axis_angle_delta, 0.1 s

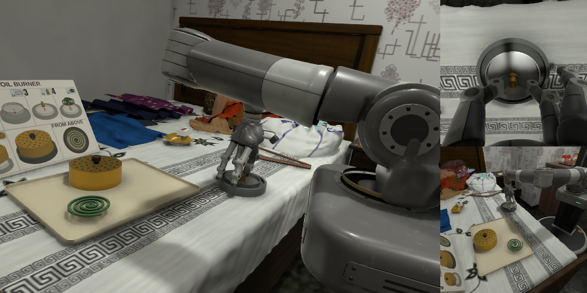R 377 -452 57, 1 0 -100, 34 94 1, 11, tips 0 -19 175, 30 95 176, 0 15 178, -30 95 176. Base. Camera 181 500 413, 28 -92 -28, -94 -32 12

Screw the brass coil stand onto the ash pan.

position: 0.0 0.0 -0.1; rotation: 0.02 0.01 -1.00 12.0; gripper: 0.0; thumb: 0.0 1.0 -0.5; index: 0.0 0.0 0.0; middle: 0.0 -1.6 -0.7; ring: 0.0 0.1 0.0
base: 0.0 0.0 0.0
